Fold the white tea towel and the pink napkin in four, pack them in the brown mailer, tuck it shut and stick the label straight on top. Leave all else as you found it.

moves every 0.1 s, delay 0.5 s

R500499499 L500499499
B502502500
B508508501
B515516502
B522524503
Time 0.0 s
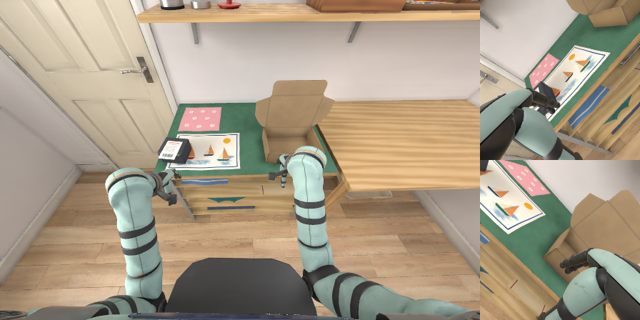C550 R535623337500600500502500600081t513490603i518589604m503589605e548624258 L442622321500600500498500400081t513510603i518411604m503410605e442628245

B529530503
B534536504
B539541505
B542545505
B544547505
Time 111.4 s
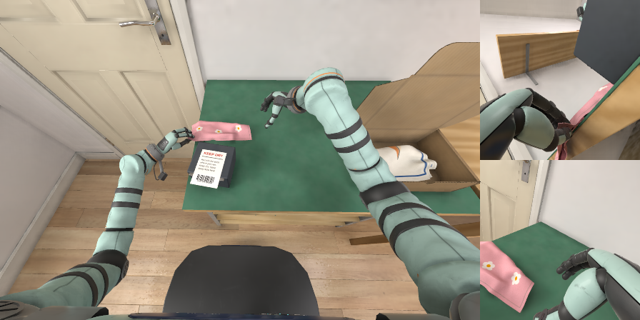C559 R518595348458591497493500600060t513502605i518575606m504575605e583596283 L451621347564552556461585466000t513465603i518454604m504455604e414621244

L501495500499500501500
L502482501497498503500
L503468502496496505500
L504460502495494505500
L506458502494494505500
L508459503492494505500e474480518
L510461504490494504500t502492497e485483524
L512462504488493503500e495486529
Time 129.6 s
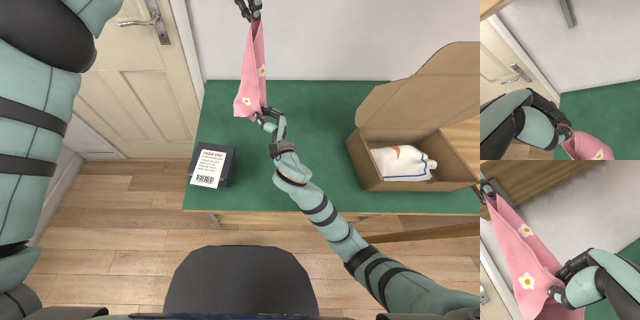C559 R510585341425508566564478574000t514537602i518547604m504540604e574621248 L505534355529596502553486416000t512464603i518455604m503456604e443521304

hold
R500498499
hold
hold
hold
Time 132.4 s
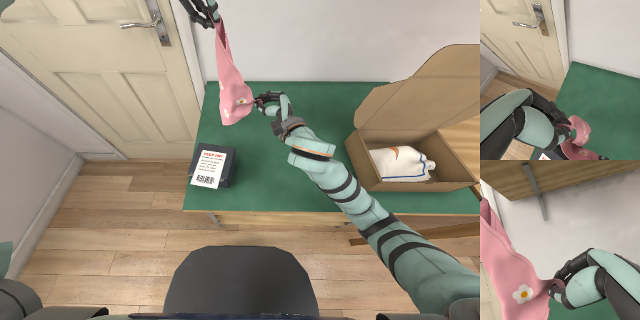C559 R509575341425538554546471584000t514537603i518547604m504540604e584608268 L484534352563578498566445449000t512464603i518455604m503456604e417518300

R498487501497496491500 L481506495492489489500e479507489
R498487501496496491500 L483508495492488489500e479504486
R497487500496496491500 L484510494492489489500e481502486
R497487500497497491500 L485512494492489489500e482503486
R498488501497497491500 L486514495492489489500e483506487
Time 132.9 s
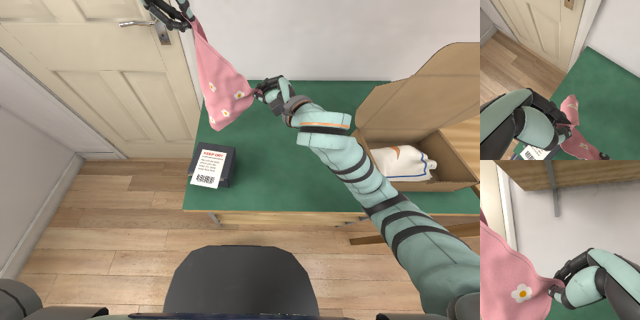C559 R508569341429554546534470589000t514537603i518547604m504540604e585599278 L472533350579561504560424474000t512464603i518455604m503456604e403516293

R498489501496496491500 L487515495492489488500e484508488
R497489500496496491500 L487516494492488489500e483509486
R497489500496496491500 L487516494492488489500e484509486
R497489501497496491500 L487515494492489489500e486507486
R497490500497496491500 L488516494492489489500e487509487
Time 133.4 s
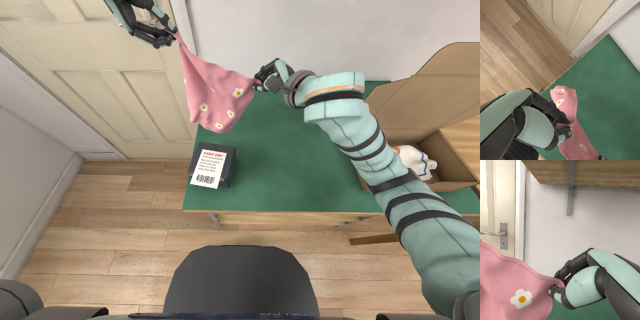C559 R507563342437568537523471593000t514537603i518547604m504540604e585588288 L463539348588545514545411498000t512464603i518455604m503456604e391518285

R497490501496496491500 L488516494492489489500
R497490501497497491500 L488514495493489489500
R498491500497497492500 L490513495494491490500
L495507496496495494500
R500497499
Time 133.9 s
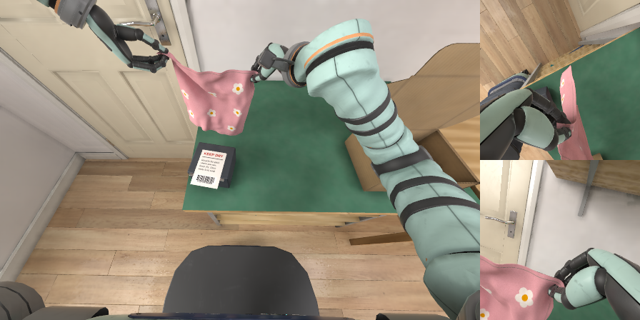C559 R506558343448581527511474596000t514537603i518547604m504540604e583576295 L456548346591528529523405520000t512464603i518455604m503456604e381522276

hold
hold
hold
R501498498
hold
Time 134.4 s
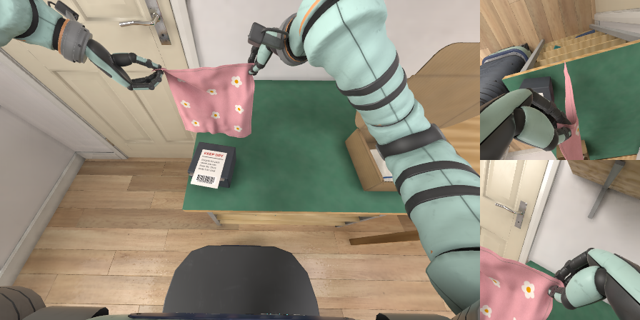C559 R504555343458589520502479598000t514537603i518548604m504540604e581566300 L450555344589516543500406534000t512464603i518455604m503456604e376527269

L502498499
L503498499
hold
hold
hold
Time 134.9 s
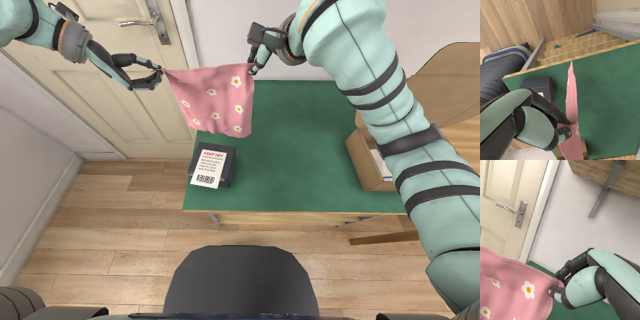C559 R504555343458589520502479598000t514537603i518548604m504540604e580566300 L450555344589516543500406534000t512464603i518455604m503456604e375527269

hold
hold
hold
hold
hold
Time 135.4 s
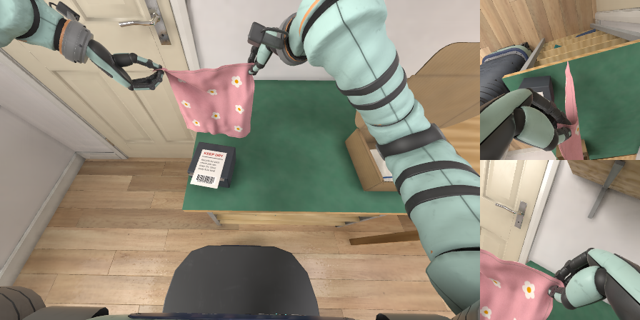C559 R504555343458589520502479598000t514537603i518548604m504540604e580566300 L451555344589516543500406534000t512464603i518455604m503456604e376527269

hold
hold
hold
hold
R501500494 L501500493
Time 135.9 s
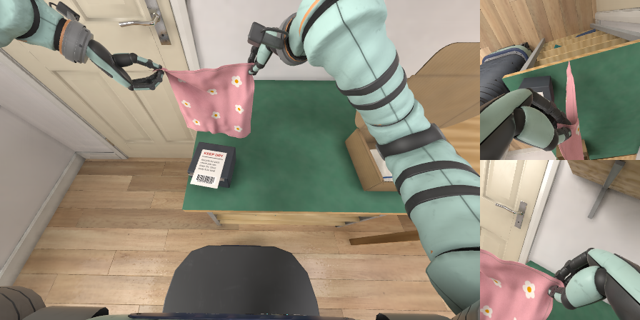C559 R504555343458589520502479598000t514537603i518548604m504540604e580566300 L451555344589516542500406534000t512464603i518455604m503456604e376527269

R502503489 L500502487
R502504484 L500504484
R501505483 L501506483
R501507485 L501508485
R501510488e501511497 L500509488
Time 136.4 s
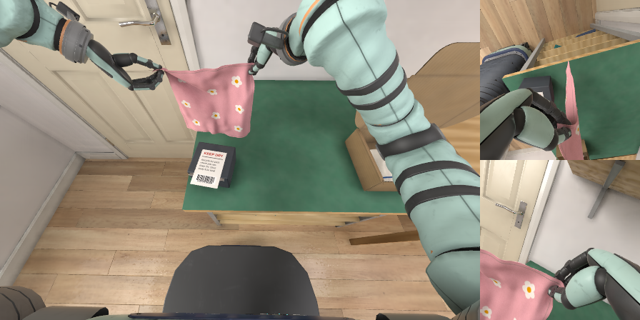C559 R504555343458589520502479598000t514537603i518548604m504540604e580566300 L451555344589516542500406534000t512464603i518455604m503456604e376527269

R500511494e499513496 L501510494
R500510500e499512496 L501511500
R501510508 L501510508
R502510515 L501510515
R502509522 L501509523500500501500
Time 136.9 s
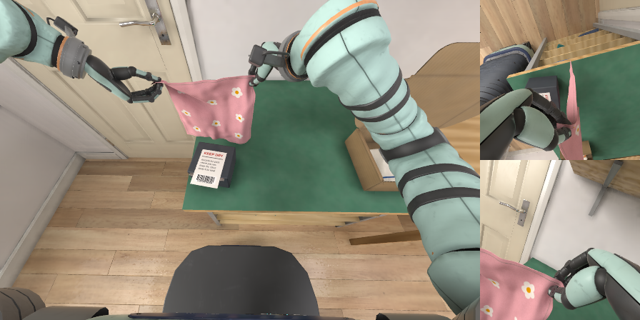C559 R505558336458589520502479598000t514537603i518548604m504540604e583568298 L450559337589516543500406534000t512464603i518455604m503456604e373527263

R501508528 L502508528
R501509531 L502509530
R502512532 L501511532
R502515532 L501514532
R502517532 L501517532
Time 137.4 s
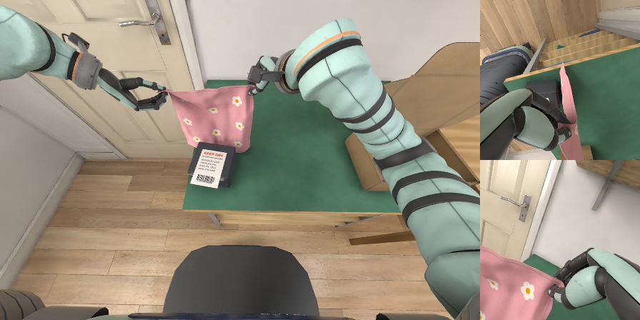C559 R505565339458589520502479598000t514537603i518548604m504540604e583574296 L450565339589516542500406534000t512464603i518455604m503456604e373529266

R502521530 L501521531
R501525528 L501525529
R501527524 L501528524
R501528520 L501527520
R502525514 L501525514
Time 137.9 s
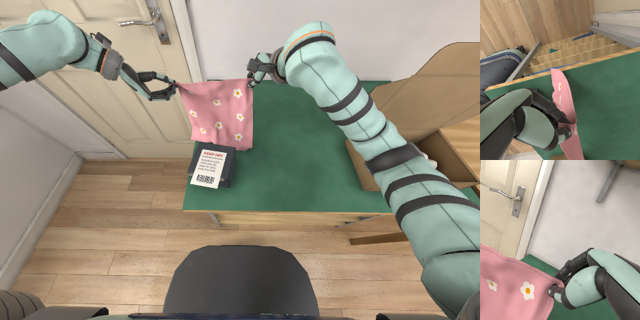C559 R505572356458589519502480598000t514537603i518548604m504540604e579578296 L451572356589516542501406535000t512464603i518455604m503456604e380535279

R501520509 L501521509
R501511504 L501511503
R501503500
L500498498500499500500
hold
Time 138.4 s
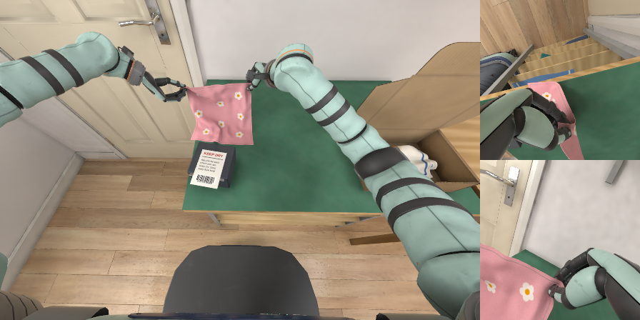C560 R505586371458589519501480598000t514537603i518548604m504540604e576582295 L451587371589516542501406535000t512464603i518455604m503456604e390545290

hold
hold
R501498499
hold
hold
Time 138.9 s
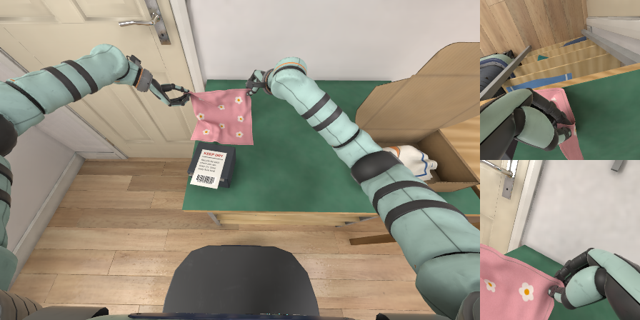C559 R505593374458589520502479598000t514537603i518548604m504540604e575584294 L451593374589516542501406534000t512464603i518455604m503456604e393549292

R501498499
R501491497 L501493497
R501480493 L501484494
R501470486 L501474487
R499465478 L499466479
R497463471 L498463471
R497463465 L496463465
R495466461 L495466461
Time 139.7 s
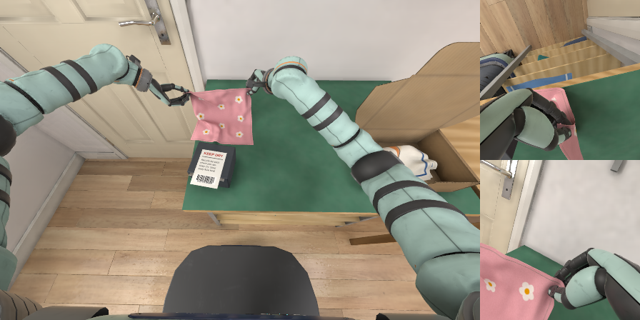C560 R505591373458589520502479598000t514537603i518548604m504540604e575583294 L451592374589516543501406535000t512464603i518455604m503456604e392549292

R493469458 L494469458
R492473458 L493473458
R492478460e500485506 L492478460
R494484466 L494484466
R496490473 L497490473
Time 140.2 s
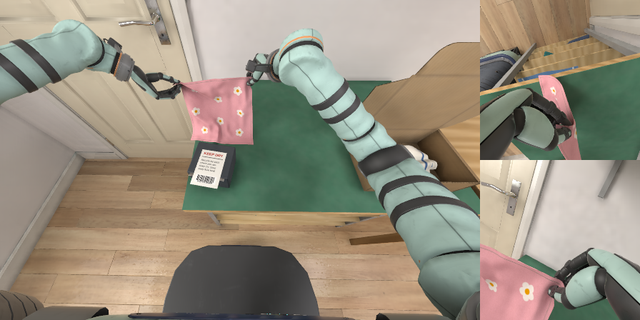C559 R504574361458588520502478598000t514537603i518548604m504540604e577579296 L450576362589516544501406534000t512464603i518455604m503456604e382538282

R498497482 L499497482
R500503490 L500503491500501500500
R501508500 L501507500
R501509509 L501509509500501500500
R501509518 L501509517
